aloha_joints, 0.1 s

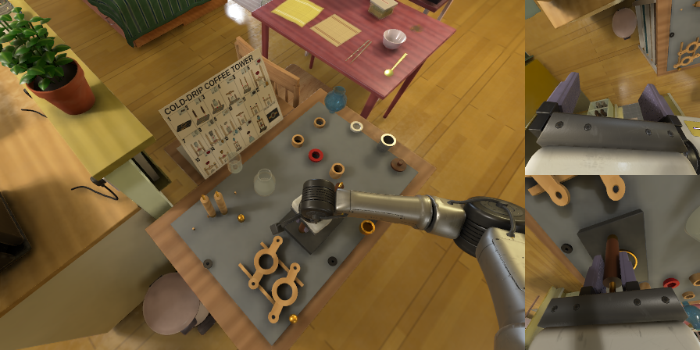R joints 41 44 -74 112 -130 84 133, 392 -189 127, 0 0 -100, 92 38 0, 23. L joints 22 112 -8 115 115 -94 21, 331 498 570, 0 0 -100, 0 -100 0, 94. Torso joints 751. Base. Head -15 63. Camera 221 -16 839, 43 -11 -89, -25 -97 0
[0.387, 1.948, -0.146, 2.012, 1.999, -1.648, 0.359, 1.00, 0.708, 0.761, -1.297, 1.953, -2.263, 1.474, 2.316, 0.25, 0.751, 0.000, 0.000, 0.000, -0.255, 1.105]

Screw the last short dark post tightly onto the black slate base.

[0.383, 1.949, -0.140, 2.010, 2.002, -1.650, 0.359, 1.00, 0.681, 0.754, -1.258, 1.950, -2.272, 1.493, 2.577, 0.41, 0.749, 0.000, 0.000, 0.000, -0.252, 1.105]
